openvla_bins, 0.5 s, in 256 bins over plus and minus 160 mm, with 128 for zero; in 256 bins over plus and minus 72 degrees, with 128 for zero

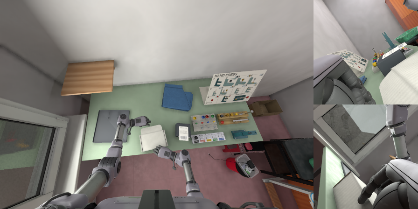R -5 372 854, -55 -2 83, -78 -35 -52, 5, tips 15 32 124, 22 60 126, 5 44 74, -11 40 66, -27 37 59. L -68 171 903, 53 26 81, -83 36 43, 0, tips 21 -44 80, 20 -45 124, 5 -43 74, -11 -40 66, -27 -38 59. Base. Head 0 69. Camera 985, 0 -36 -93

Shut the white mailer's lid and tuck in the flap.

128 128 128 128 128 128 13 128 128 128 128 128 128 128 128 128 128 128 128 128 128 128 129 142 146 122 131 131 0 128 128 128 128 128 128 128 128 128 128 128 128 128 128 128 128 128 128 128 128
